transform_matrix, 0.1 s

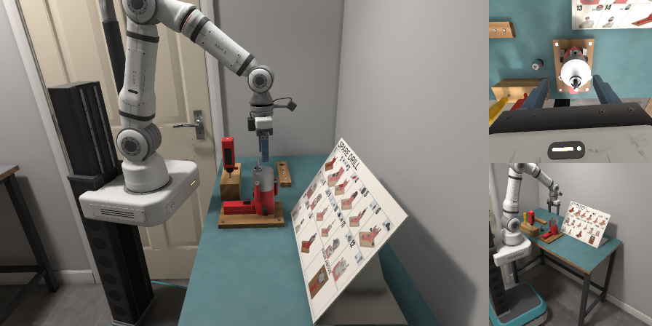R 465 51 224, 1 0 -100, 32 -95 0, 76. Camera 667 -790 564, -28 88 -39, 96 28 -5
matrix: 0.948 0.318 0.005 0.465 0.318 -0.948 0.000 0.051 0.005 0.001 -1.000 0.224; gripper: 0.076

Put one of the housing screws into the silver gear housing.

matrix: 0.857 0.516 0.005 0.468 0.516 -0.857 0.001 0.091 0.005 0.001 -1.000 0.212; gripper: 0.036
